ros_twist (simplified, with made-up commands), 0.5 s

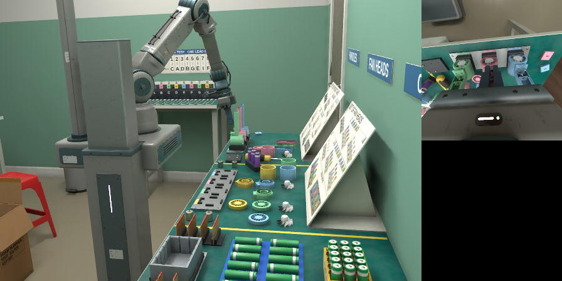R 506 -269 913, 0 -22 -98, 100 -1 0, 6. Base. Camera -1285 -548 1285, 95 20 -24, 20 -98 -4

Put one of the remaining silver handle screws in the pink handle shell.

twist: {linear: {x: 0.001, y: -0.029, z: -0.008}, angular: {x: -0.02, y: 0.01, z: 0.00}}
gripper: {position: 0.000}
cmd_vel: {linear: {x: 0.000, y: 0.000}, angular: {z: 0.000}}
